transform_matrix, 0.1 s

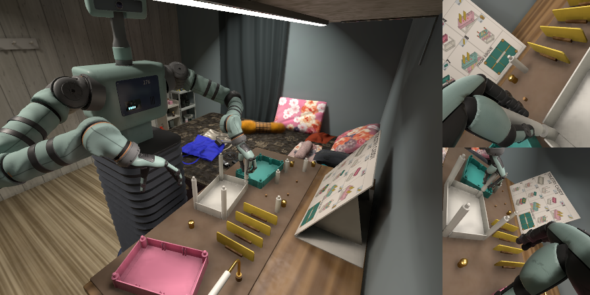R 421 -212 1020, 5 7 -100, 61 78 9, 81, tips 13 -10 103, 18 89 104, 3 90 105. L 488 156 896, 0 0 -100, -99 13 0, 10, tips 13 -25 105, 18 -47 106, 3 -49 105. Base. Camera 852 -509 1374, -53 72 -44, 81 59 -2
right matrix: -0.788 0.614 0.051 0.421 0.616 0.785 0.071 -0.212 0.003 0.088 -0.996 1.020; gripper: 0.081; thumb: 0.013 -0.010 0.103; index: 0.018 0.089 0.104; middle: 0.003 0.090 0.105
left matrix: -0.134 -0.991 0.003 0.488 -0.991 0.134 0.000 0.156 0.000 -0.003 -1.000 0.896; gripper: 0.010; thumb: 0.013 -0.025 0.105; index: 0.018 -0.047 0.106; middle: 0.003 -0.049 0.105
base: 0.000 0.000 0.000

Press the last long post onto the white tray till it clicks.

right matrix: -0.788 0.614 0.051 0.421 0.616 0.784 0.071 -0.212 0.003 0.088 -0.996 1.020
left matrix: -0.134 -0.991 0.003 0.489 -0.991 0.133 -0.001 0.156 0.000 -0.003 -1.000 0.887; gripper: 0.000; thumb: 0.015 -0.041 0.100; index: 0.017 -0.036 0.102; middle: 0.004 -0.044 0.103
